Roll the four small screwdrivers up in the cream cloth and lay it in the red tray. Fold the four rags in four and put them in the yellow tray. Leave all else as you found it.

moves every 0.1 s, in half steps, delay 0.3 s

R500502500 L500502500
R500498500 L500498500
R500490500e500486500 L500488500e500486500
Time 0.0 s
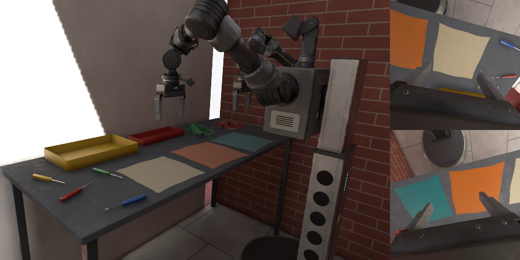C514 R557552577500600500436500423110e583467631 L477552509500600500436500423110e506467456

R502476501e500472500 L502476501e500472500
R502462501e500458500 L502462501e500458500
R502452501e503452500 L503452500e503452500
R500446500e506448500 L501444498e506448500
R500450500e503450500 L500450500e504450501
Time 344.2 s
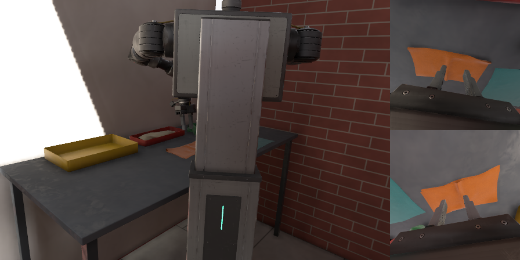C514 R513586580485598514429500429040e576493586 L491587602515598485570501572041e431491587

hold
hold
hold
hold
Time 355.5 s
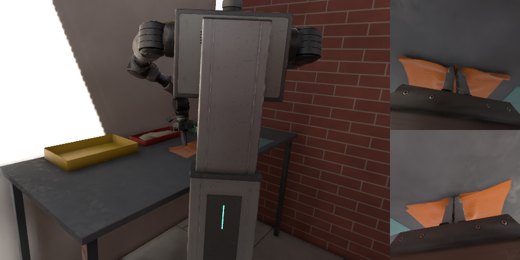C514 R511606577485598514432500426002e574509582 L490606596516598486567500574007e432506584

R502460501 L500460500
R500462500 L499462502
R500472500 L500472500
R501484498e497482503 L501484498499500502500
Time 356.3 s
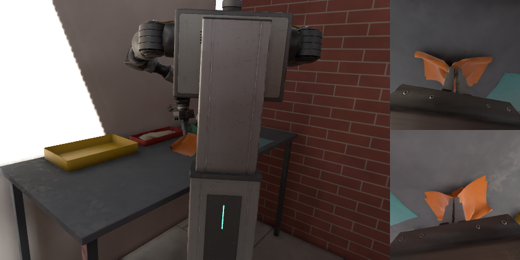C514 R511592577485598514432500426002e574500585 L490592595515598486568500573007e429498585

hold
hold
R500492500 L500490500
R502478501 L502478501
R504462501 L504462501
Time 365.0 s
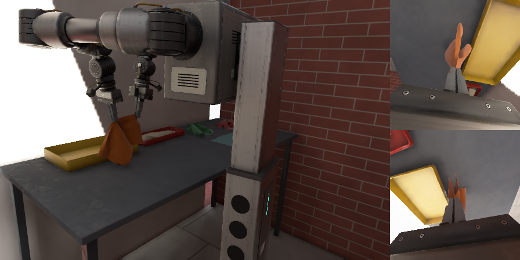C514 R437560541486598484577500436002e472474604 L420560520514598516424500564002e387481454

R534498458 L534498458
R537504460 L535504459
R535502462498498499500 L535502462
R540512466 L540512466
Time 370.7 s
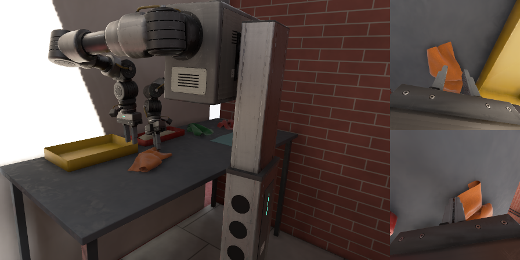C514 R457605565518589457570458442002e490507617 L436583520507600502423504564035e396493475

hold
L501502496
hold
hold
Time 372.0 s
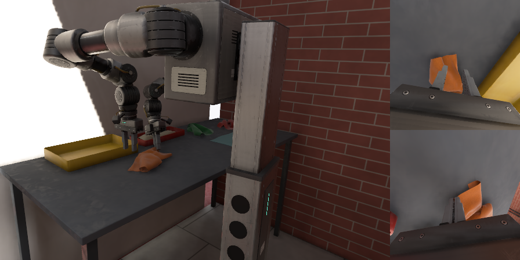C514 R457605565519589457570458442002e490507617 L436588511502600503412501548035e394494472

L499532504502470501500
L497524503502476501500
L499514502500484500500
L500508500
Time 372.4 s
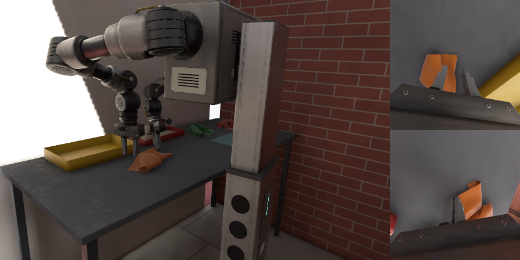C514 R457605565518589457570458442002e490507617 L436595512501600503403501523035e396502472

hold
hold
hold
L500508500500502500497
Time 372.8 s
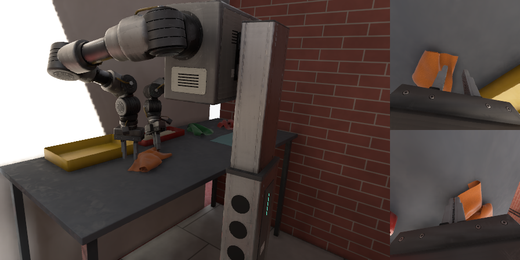C514 R457605565518589457570458442002e490507617 L436598513501600503401500514035e396503472

L501516498498504499493
L503526500497508495500e503508503
L504532498495508493500
L503536500497506495500
L501536498500504497500
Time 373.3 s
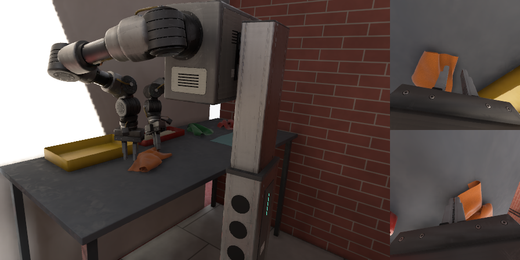C514 R457605565518589457570458442002e490507617 L436599513501600503401501515028e396504472

L500528500
L501518498
L500508500500500500500
hold
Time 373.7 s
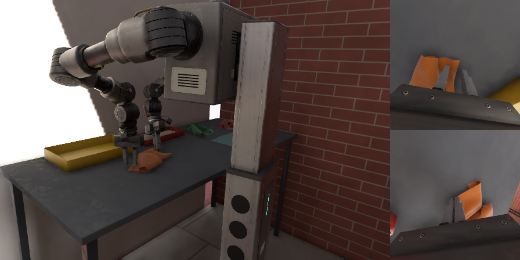C514 R457605565518589457570458442002e490507617 L436606513505600501402505520028e397509472

hold
hold
hold
L501504498
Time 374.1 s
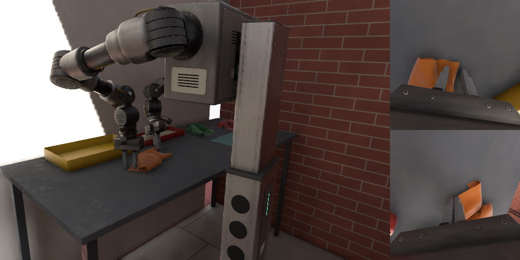C514 R457605565518589457570458442002e490507617 L436608513505600501402505520028e398510472

L500506500
L500508500
L502506501500500500494
L504504498
L506504500500500500489
L504504498
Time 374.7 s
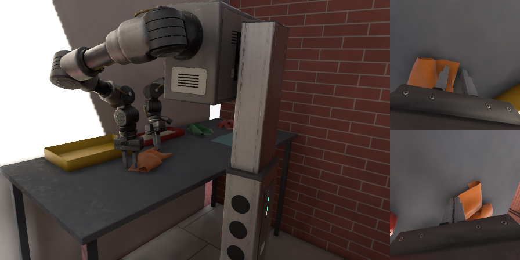C514 R457605565518589457570458442002e490507617 L436608513505600501402505520028e398510472

L504504498500500500495
L504506498
L507506498500500500493
L510506498500500500493
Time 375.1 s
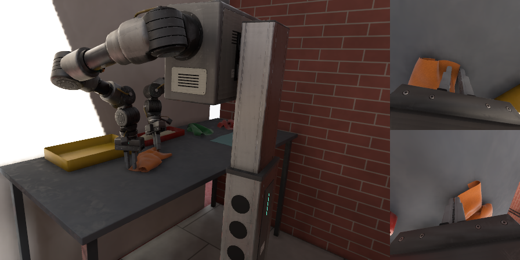C514 R457605565518589457570458442002e490507617 L437608513505600501402505520018e398510472

L510506498
L507506498
hold
hold
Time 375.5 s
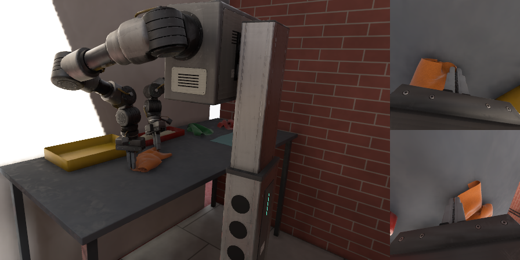C514 R457605565518589457570458442002e490507617 L438608512505600501402505520004e398511472

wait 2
R501494498503498503500 L501496498498502499500
R501484498505498507500e502476510 L500486497499504502500
R503472497508496509500e508468515 L497470497500508503495
R504464498509494511500 L494460498500510503500
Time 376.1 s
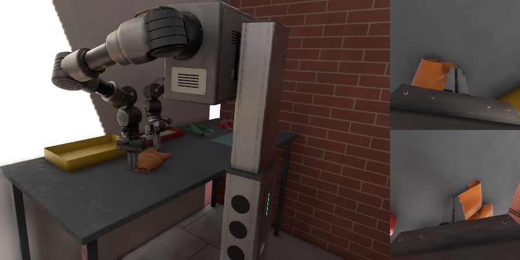C514 R457605565518589457570458442002e490507617 L439608512505600501402505520004e398511473

R505458497511492512500 L493454496502510501500
R504458495509492511500 L491454495502510501500
R504458495509492511500 L491452495502512501500
R505458497509494511500 L491454495502512501500
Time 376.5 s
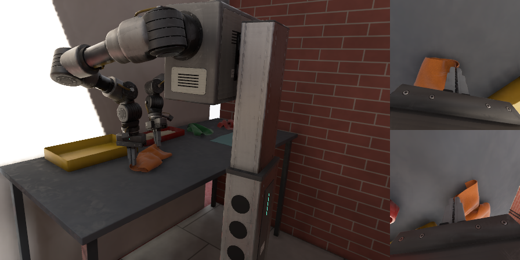C514 R458599564514592463573465442002e491502619 L439603512504600501403504524003e397506473

R505456497509494511500 L491456495502512501500
R507458495511494509500 L493456496502512501500
R505458494511494509500 L493454496500512503500
R504456495508494509500 L494454495500510503500e493452499
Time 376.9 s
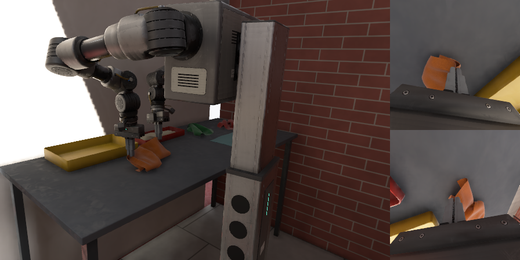C514 R459589563508595471579476444002e493494622 L436592511503600502405502533002e394497471

R505456497508494509500 L494454495500510500500e494450498
R505458497509494508500e493458499 L493454496500510500500e494454492
R505458497508494507500e491456498 L494454498500508500500e495444496
R504456495508496507500 L494454498500508500500e498434499
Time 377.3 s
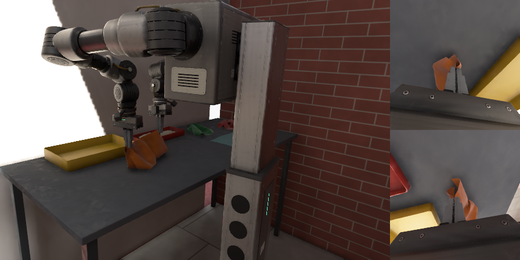C514 R460581563503597477582484445002e493489622 L435583510501600503408500539002e393491471

R505458494508496507500 L494454498500508500500e501436498
R504456495508496507500 L494454498500506500500e499446492
R505456497506496505500 L494454498500506500500
R504458495505496507500 L495456496500506500500
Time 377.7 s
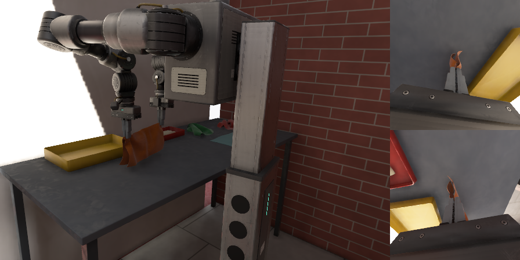C514 R461572562498598482585492448002e492481622 L434573509501600503410500544002e392479470

R503468497 L496466499500506500500
R501482498503498503500 L497480497
hold
R500500500502500501500
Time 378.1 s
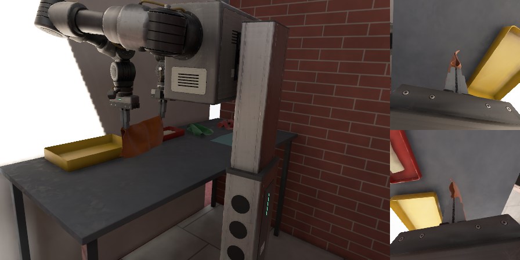C514 R462563561494599486586498450002e491474621 L433563509501600503412500548002e392470468

hold
hold
hold
hold
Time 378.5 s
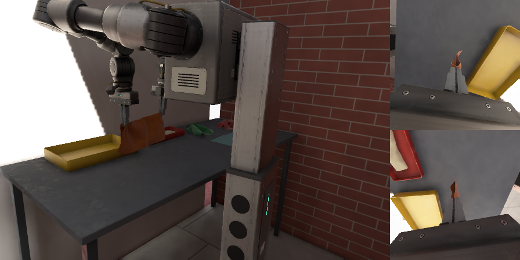C514 R462560561493599488587500450002e491471621 L432561509502600503413500550002e392467468

hold
hold
hold
hold
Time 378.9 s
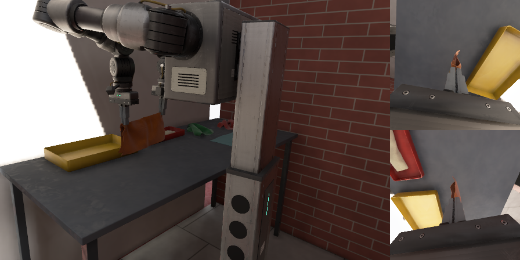C514 R462560561493599488587500450002e491471621 L432561509501600503413500550002e392468468

L500502500500502500500
hold
hold
hold
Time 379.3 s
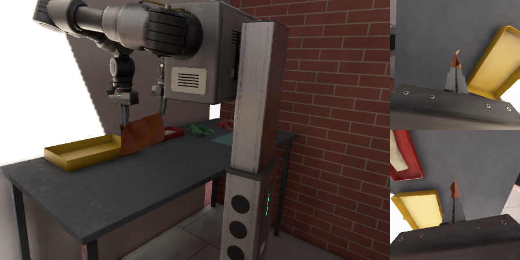C514 R462560561493599488587500450002e491471621 L432561509502600503413500550002e392468468

hold
hold
B500500497
B500500489
B500500476
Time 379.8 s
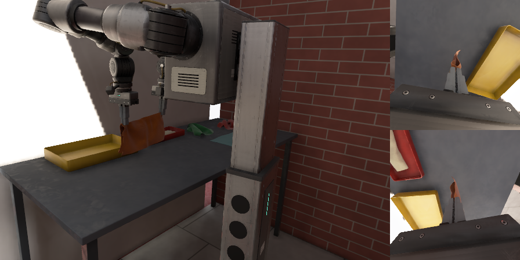C514 R462560561493599488587500450002e491471621 L432561509502600503414500550002e392468468

L503500503 B500500463
R503502503 B500500453
B500500443
L502502501 B500500434
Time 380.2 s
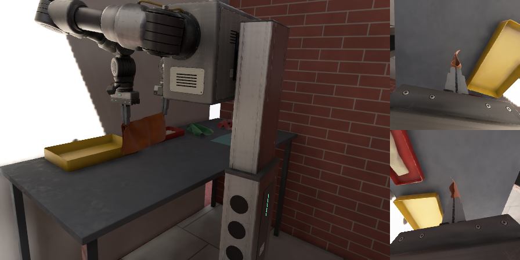C514 R465560563493599488584500446002e495471622 L433561512502600503416500554002e392468472

B500500427
R503502500 B500500423
B500500420
B500500417
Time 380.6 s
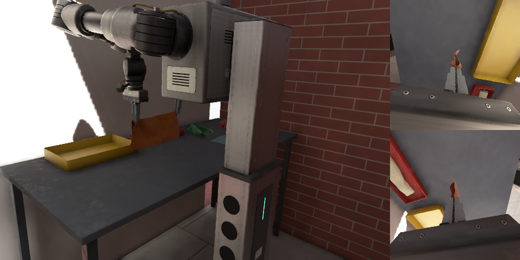C514 R481560573491599490574500433002e518471625 L441561528502600502426500567002e393467493

B500500419
R500500500 B500500419
B500500425
B500500431
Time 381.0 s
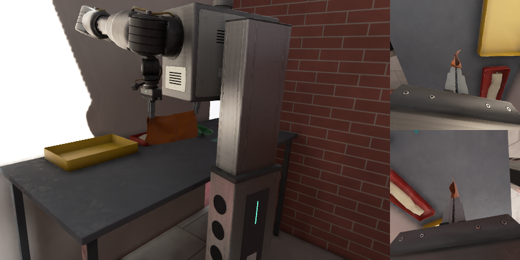C514 R504560581488599492557500418002e552471623 L455561547503600502444500583002e400467523

R498502499 B500500437
B500500447
B500500457
B500500469
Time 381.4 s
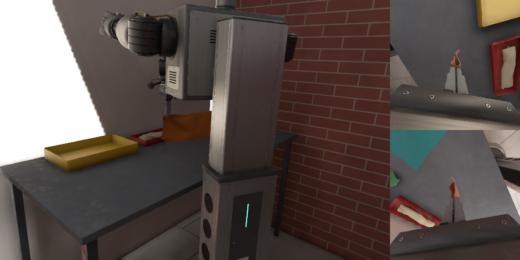C514 R527560583487599495538500408002e583471614 L471561560503600501462500593002e413467550

R496502499 B500500480
hold
L496502499
hold
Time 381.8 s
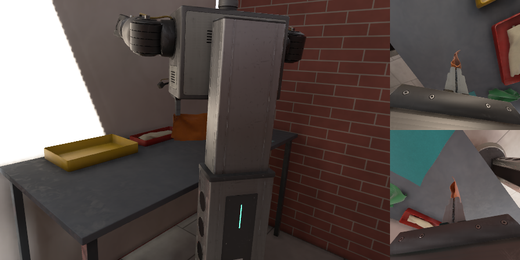C514 R539560583486599496527500404002e600471606 L481561566503600501473500596002e423467564

hold
hold
hold
hold
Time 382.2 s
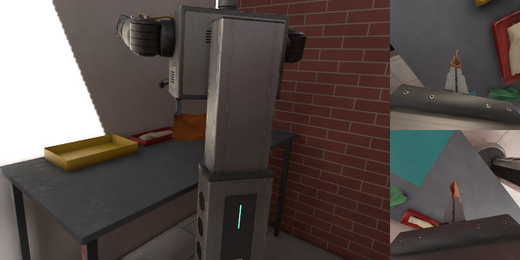C514 R539560582486599496527500404002e602471605 L481561566503600501474500597002e424467565

hold
hold
R492502506500498500500 L493502502500498500500
R483502517500496500500 L488502505500496500500
R471504528501492498500 L478502510501492498500
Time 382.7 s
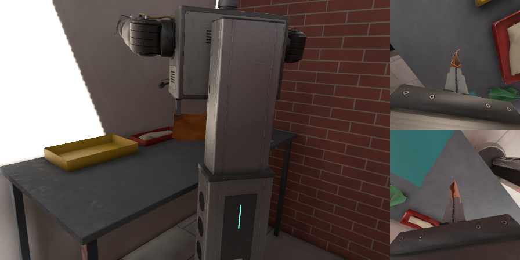C514 R539560582486599496527500404002e602471605 L481561566503600501474500597002e424467565

R463504534501488498500 L473504513501488498500
R459504536501488498500 L469504515500488497500
R457502537501488498500 L469504515500488497500
R459502539501488498500 L470502514503488497500
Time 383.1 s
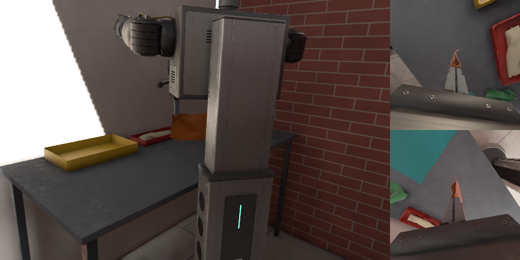C514 R535560586487599496531500405002e599471605 L478561568503600501470500595002e421468564

R459504539501488498500 L471502515503488497500
R459504539503488497500 L471504515501488498500
R460504537503488497500 L470504516501486498500
R459504539501488498500 L471504515501486498500
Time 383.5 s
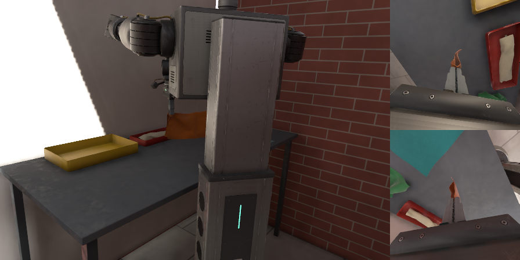C514 R527561594489599495539500408002e592471606 L472561571505600502462500592002e414468561

R462504538501488498500e457492498 L471504515501488498500
R462504538501488498500e456490496 L473504516501488498500
R462504541501488498500 L474504518501486498500
R462506541500488500500 L476506519500486500500
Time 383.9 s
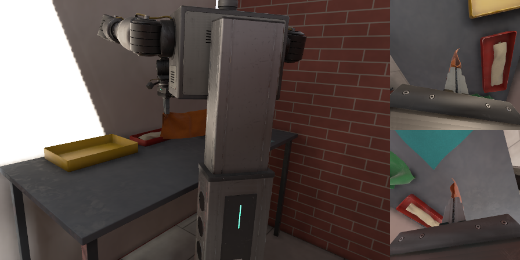C514 R518561602491599495547500412002e583471606 L466561574506600504453500588002e408469557

R463506542502486501500 L477506520500488500500
R466506542503486500500 L479506521500488500500
R466506542501488498500 L480506523501488498500
R465506544500488500500 L480508523501486498500
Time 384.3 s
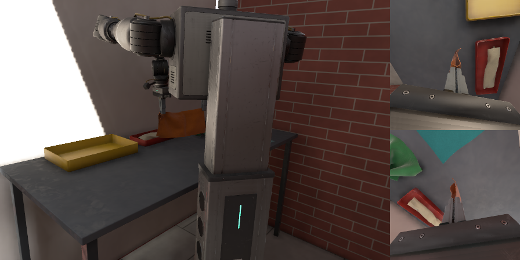C514 R511562610492600494554499416002e573471606 L461562578507600504445500584002e404470555

R465508544502488501500 L482508524500486500500
R466508545502486501500 L483508525500486500500
R468510546501486498500 L486508525502488501500e502498501
R468512546500486500500 L486510522502488501500e502498501
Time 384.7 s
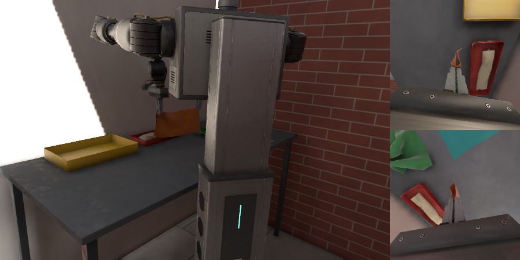C514 R504563619493600494561500421002e564472604 L457563582507600505438500579002e402471553

R468516544502488501500 L488514524502486501500
R473524537503488503500 L490524521502486501500
R480534533504488501500 L495534515502488501500
R497544516505492504500 L504544501503494503500
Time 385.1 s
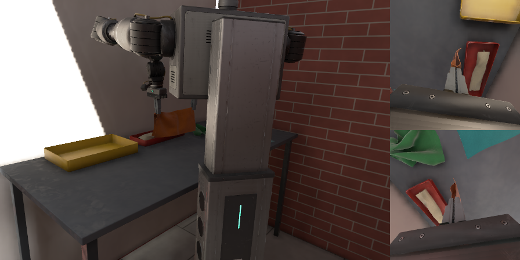C514 R497565628494600493569499427002e552474601 L454564587506600506432500573002e402472554

R508550499505498504500 L513548490505498504500
R520550486506500505500 L521550481506498505500
R524546478506500505500 L527546478505500507500
R529542475506500508500 L528542474506500508500
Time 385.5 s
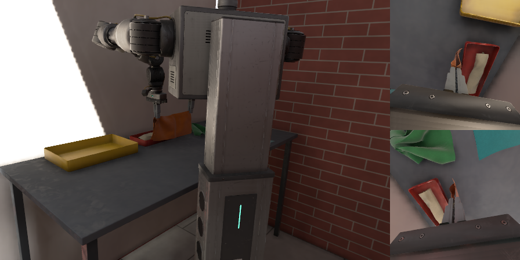C514 R494572633492600495573502432002e543480597 L453572589504600508427498568002e403476555

R529538472506500508500 L529538475506500508500
R532536472508498509500 L530536471508500507500e536520520
R532536469508498509500e562508517 L533534471509500508500
R530534471508500509500e558510513 L530534471508500509500
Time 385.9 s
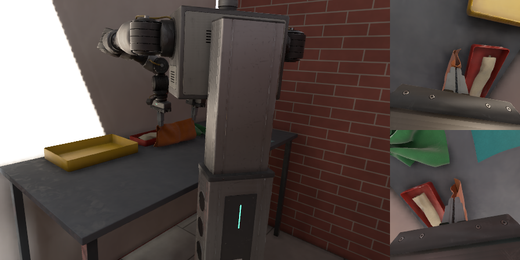C514 R499580629488599499573508432002e554484602 L458580585500599512427491568002e407483558

R530534471508500509500 L532536472508500509500
R530538471508500509500 L529540472508500509500
R528538474506500508500 L529538475509500508500
R529540475506500508500 L528540474508500509500
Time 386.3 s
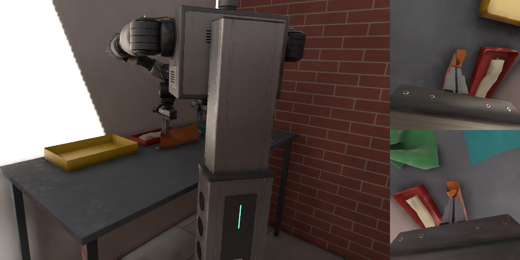C514 R505587623482598505572516433002e567487605 L465587579494598517428484567002e415488562

R529540475508500509500 L529540472506500508500
R529540475508500509500 L528538474506500508500
R529540472506500508500 L528540474508500509500
R528540474506498508500 L528540474508500509500
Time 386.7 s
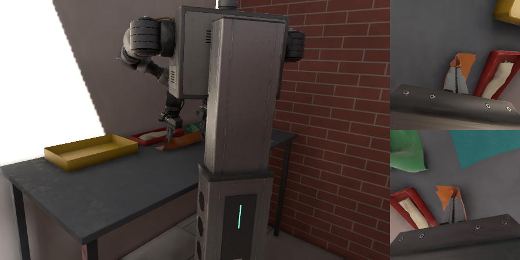C514 R511595618477597510571524434002e577492606 L470595574488597523429476566002e426496566

R525540474506500508500 L528540474508500507500e573528510
R520530483506500505500 L520530480506500505500e560512510
R513520488505500504500 L512518489e544500507
L504510495e521498503
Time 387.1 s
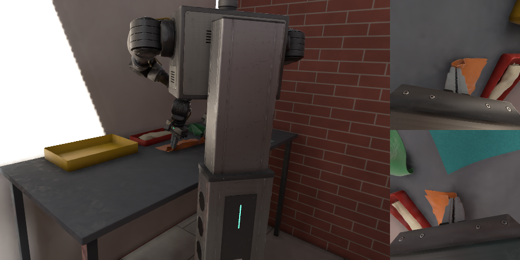C514 R517602613471595514570531436002e586499605 L476603569483595528431469565002e439504568

hold
L498504499
hold
R500502500
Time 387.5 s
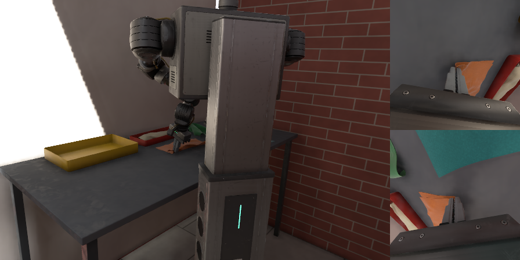C514 R519606610469594517569534436002e591503604 L479606567481594530431466564002e448506569

hold
hold
hold
hold
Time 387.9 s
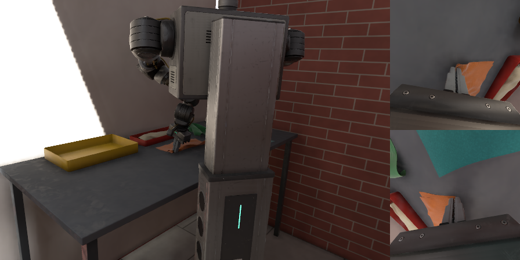C514 R519606611469594517569534436002e590503604 L478606566481594529431466564002e448506569

R503502500 L500502497
R506502500 L501502496
R508502499 L502502491
R508502499 L502502491
R511502499 L502502489500500503500
R511502499 L501502490
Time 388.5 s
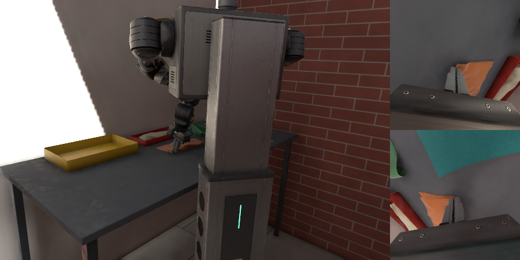C514 R520606611469594517569534436002e591503604 L478606566481594530431466564002e448506569

R508502499 L502502491
R506502500
hold
L498502499
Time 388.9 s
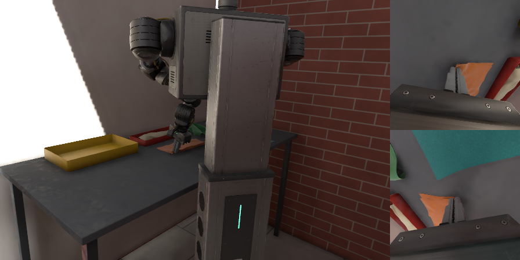C514 R522606610469594517569534436002e593503604 L479606564480593530431465564002e450507569

hold
hold
hold
R501502498500500500510 L501502498500498500510
R504500495500500500515 L504500495500498497515
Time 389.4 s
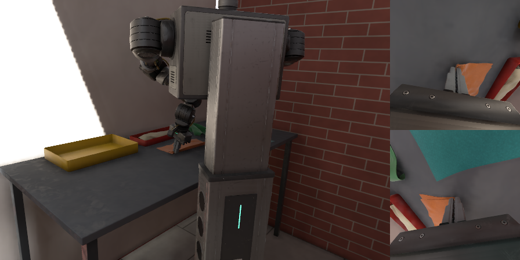C514 R522606610469594517569534436002e594503604 L479606563480593530431465564002e450507569

R511498491498500499500 L509498492
R515496489498500496517 L513496490497500497515
R515490489495500493500 L516492487494500495500
R512486489494500492504 L512486489494500492504
R505480494492500491500e486472507 L505480494492500491500
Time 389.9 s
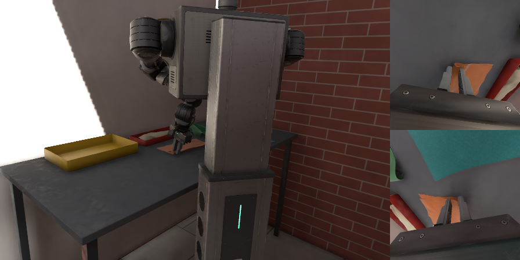C514 R524605609470594516569533436022e594502604 L480605562481594529430466563023e450507569

R500478497492500491504e481470507 L503478497492500491503
R498474499491500492500e481466507 L500476500492500491500
R500478500492500493500 L500478500494500492500
R502486501 L500486500495500496500
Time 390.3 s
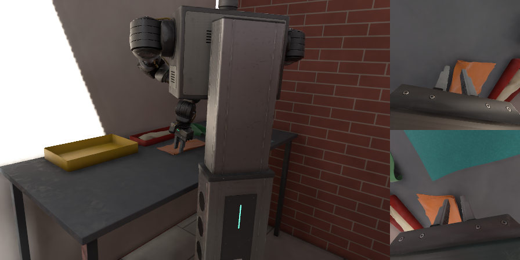C514 R526602608475596512571527435030e594499605 L482602561486596524429473565030e448505570

R500496500
R501502498498500499500
hold
hold
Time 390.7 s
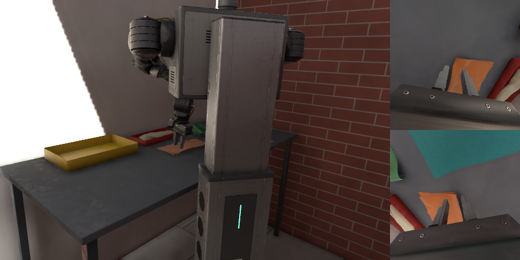C514 R526598608478597508572521434030e591494606 L482598561491597521428479566030e442500570

hold
R498496496498508499500 L494496510497508497500
R497490492497516497504 L488490524495516496505
R490480487494524495500 L476482540494526492500
